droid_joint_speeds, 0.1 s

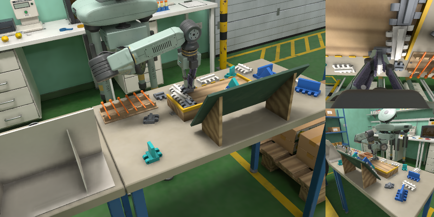R joints 39 107 -67 115 -52 103 -96, 539 155 941, -20 1 -98, 2 -100 -2, 11. Torso joints 551. Base. Camera 1515 -328 1462, -81 29 -51, 39 91 -10

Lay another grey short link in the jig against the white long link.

[0.11, 0.12, 0.15, 0.34, -0.27, -0.16, 0.20, 1.00, 0.000, 0.000, 0.000, 0.00]
